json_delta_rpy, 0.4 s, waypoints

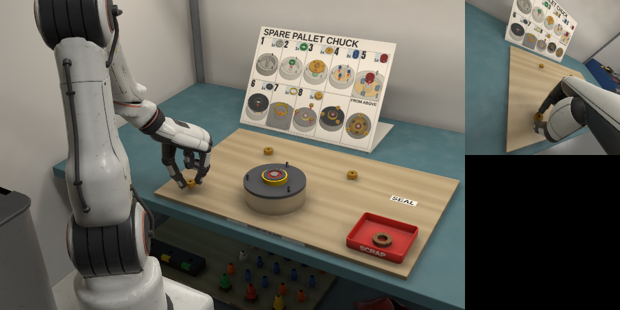R 490 168 44, 0 0 -100, 81 -58 0, 8, tips 21 46 176, 22 87 178, 10 64 89, -14 60 80, -31 59 72. Base. Camera -450 -595 776, 72 49 -49, 53 -85 -6

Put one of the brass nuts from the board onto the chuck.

{"arm": {"position": {"x": 5.3, "y": -23.6, "z": 65.1}, "rotation": {"roll": 0.0, "pitch": 0.0, "yaw": 0.1}, "grip": 0.00, "thumb": {"thumb_x": 1.0, "thumb_y": 8.0, "thumb_z": -2.0}, "index": {"index_x": 0.7, "index_y": -6.6, "index_z": -1.7}, "middle": {"middle_x": -0.1, "middle_y": 0.1, "middle_z": 0.0}, "ring": {"ring_x": -0.2, "ring_y": 0.4, "ring_z": -0.5}, "little": {"little_x": 0.7, "little_y": -0.2, "little_z": 0.6}}, "base": {"forward": -0.1, "left": 0.1, "turn_left": 0.0}}
